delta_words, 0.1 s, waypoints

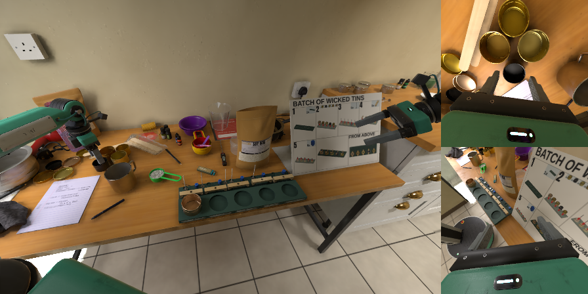R 449 289 444, -72 64 27, 35 0 94, 100. L -506 459 520, 0 100 0, 79 0 -62, 66. Base. Head 18 38. Camera 522, 0 62 79, 100 0 0

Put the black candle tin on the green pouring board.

R right 1 tipaway 0 L down 31 near 1 cw 1 B500500500 E499500
